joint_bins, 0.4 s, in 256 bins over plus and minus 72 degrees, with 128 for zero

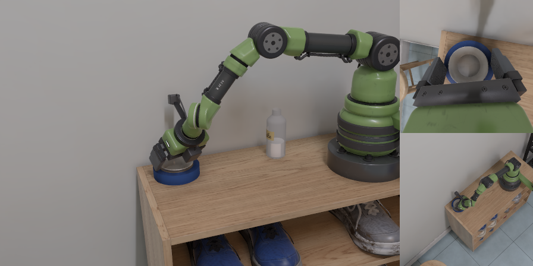R joints 3 74 68 126 -49 -46, 439 -130 668, 23 -62 -75, -94 -34 0, 93. Camera 624 791 1119, -24 -89 -39, -96 28 -5

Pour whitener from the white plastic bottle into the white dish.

124 118 142 127 125 136 252
